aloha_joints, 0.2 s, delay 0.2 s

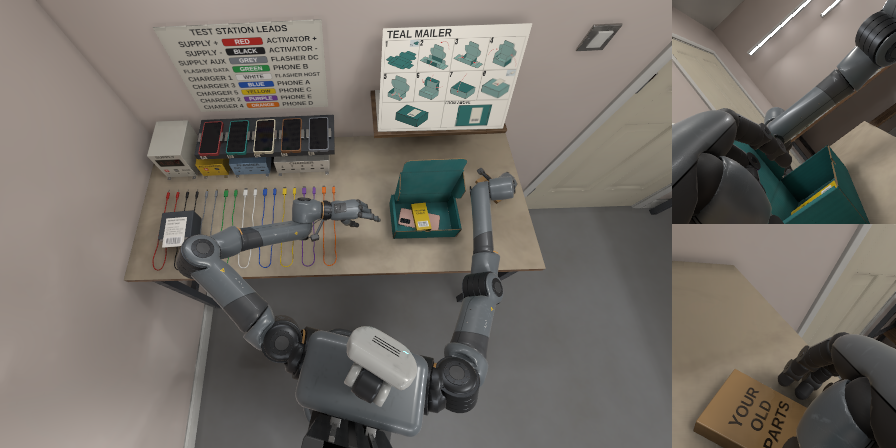R joints 65 30 -33 33 25 -57 61, 826 -374 838, 18 12 -98, 72 -69 5, 82, tips 17 -3 124, 28 96 125, 6 96 125, -17 96 121. L joints 103 85 -125 121 43 32 41, 524 77 951, 19 -61 -77, -22 74 -64, 49, tips 17 -2 124, 28 -90 125, 6 -44 75, -13 -40 66. Torso joints 534. Base. Camera 67 38 1940, 39 13 -91, 23 -97 -3
[1.804, 1.481, -2.188, 2.119, 0.745, 0.555, 0.707, 0.51, 0.017, -0.002, 0.124, 0.028, -0.090, 0.125, 0.006, -0.044, 0.075, -0.013, -0.040, 0.066, 1.128, 0.526, -0.573, 0.578, 0.444, -1.003, 1.070, 0.85, 0.017, -0.003, 0.124, 0.028, 0.096, 0.125, 0.006, 0.096, 0.125, -0.017, 0.096, 0.121, 0.534, 0.000, 0.000, 0.000]

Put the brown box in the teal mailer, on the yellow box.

[1.804, 1.480, -2.190, 2.117, 0.744, 0.556, 0.709, 0.51, 0.017, -0.002, 0.124, 0.028, -0.090, 0.125, 0.006, -0.044, 0.075, -0.013, -0.040, 0.066, 1.130, 0.525, -0.574, 0.574, 0.444, -1.001, 1.069, 0.75, 0.017, 0.001, 0.124, 0.027, 0.088, 0.125, 0.006, 0.089, 0.125, -0.017, 0.089, 0.121, 0.534, 0.000, 0.000, 0.000]
